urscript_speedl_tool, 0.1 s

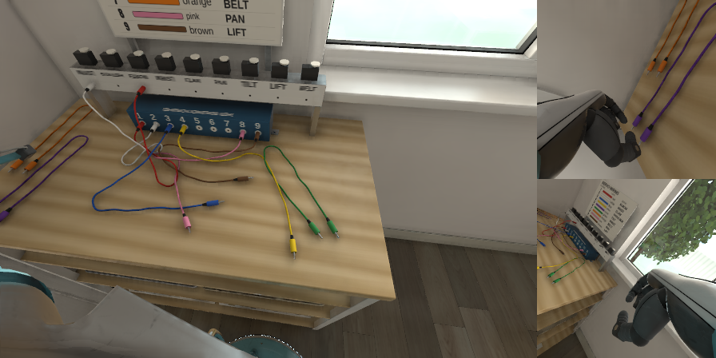R 402 195 106, -15 96 24, -26 -27 93, 10, tips 17 29 106, 18 65 107, 6 44 74. L -590 408 234, -18 96 -23, 93 9 -36, 10, tips 18 -29 107, 18 -65 108, 6 -44 74. Base. Camera 450, 0 79 61, 100 0 0

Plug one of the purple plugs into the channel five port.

speedl(in_tool([0.000, 0.000, 0.000, 0.00, 0.00, 0.00]), a=5) # right
rq_move(226) # right
set_thumb([0.000, 0.000, 0.000]) # right
set_index([0.000, 0.000, 0.000]) # right
set_middle([0.000, 0.000, 0.000]) # right
speedl(in_tool([0.029, 0.016, 0.074, -0.10, -0.03, -0.34]), a=5) # left
rq_move(236) # left
set_thumb([-0.005, -0.028, -0.010]) # left
set_index([0.005, 0.024, -0.010]) # left
set_middle([0.000, 0.001, -0.013]) # left
set_base([0.000, 0.000, 0.00])
